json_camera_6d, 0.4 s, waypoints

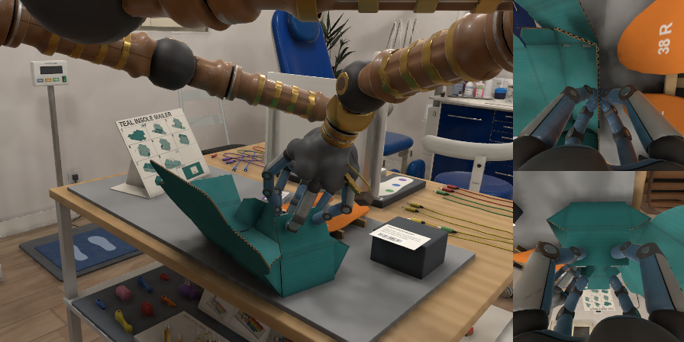R 78 70 896, -30 70 64, -92 -40 1, 70, tips 0 -44 179, 45 0 178, 0 45 179, -44 0 179. L 71 116 1093, -47 88 -4, 10 10 99, 3, tips 0 11 177, 10 -1 177, 0 -11 177, -11 1 177. Base. Camera 1308, 3 -96 -29
{"right": {"position": [0.078, 0.070, 0.896], "rotation": [-0.261, 0.590, -0.764, -0.917, -0.398, 0.006], "gripper": 0.070, "thumb": [0.000, -0.044, 0.179], "index": [0.045, 0.000, 0.178], "middle": [0.000, 0.045, 0.179], "ring": [-0.044, 0.000, 0.179]}, "left": {"position": [0.071, 0.116, 1.093], "rotation": [-0.875, -0.464, 0.137, 0.102, 0.099, 0.990], "gripper": 0.003, "thumb": [0.000, 0.011, 0.177], "index": [0.010, -0.001, 0.177], "middle": [0.000, -0.011, 0.177], "ring": [-0.011, 0.001, 0.177]}, "base": [0.000, 0.000, 0.000]}

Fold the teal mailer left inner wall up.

{"right": {"position": [0.065, 0.078, 0.919], "rotation": [-0.262, 0.592, -0.762, -0.917, -0.398, 0.006], "gripper": 0.070, "thumb": [0.000, -0.044, 0.179], "index": [0.044, 0.001, 0.178], "middle": [0.000, 0.046, 0.179], "ring": [-0.045, 0.000, 0.179]}, "left": {"position": [0.069, 0.120, 1.094], "rotation": [-0.875, -0.465, 0.137, 0.102, 0.099, 0.990], "gripper": 0.000, "thumb": [0.000, -0.010, 0.163], "index": [-0.021, 0.005, 0.155], "middle": [0.000, 0.020, 0.153], "ring": [0.019, -0.003, 0.154]}, "base": [0.000, 0.000, 0.000]}
